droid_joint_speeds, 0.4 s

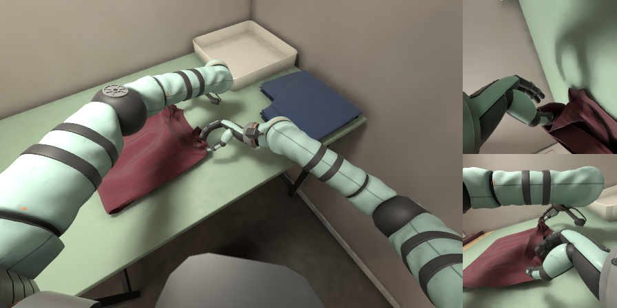R joints 55 23 -48 94 88 -42 54, 463 139 63, -46 78 -41, 86 51 0, 32, tips 13 17 104, 18 61 106, 3 61 105. L joints 88 28 -86 44 85 -140 102, 635 318 64, -48 76 -44, -82 -57 -8, 31, tips 13 -18 104, 17 -61 105, 3 -62 105. Torso joints 176. Base. Camera 182 13 477, 52 11 -85, 15 -99 -3

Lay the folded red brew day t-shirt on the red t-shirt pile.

[0.20, 0.15, -0.03, 0.06, -0.11, -0.21, 0.24, 0.60, 0.000, 0.000, 0.000, 0.000, 0.000, 0.000, 0.000, 0.000, 0.000, 0.10, -0.02, 0.09, -0.06, -0.09, 0.28, -0.10, 0.61, 0.000, 0.000, 0.000, 0.000, 0.000, 0.000, 0.000, 0.000, 0.000, 0.000, 0.000, 0.000, 0.000]
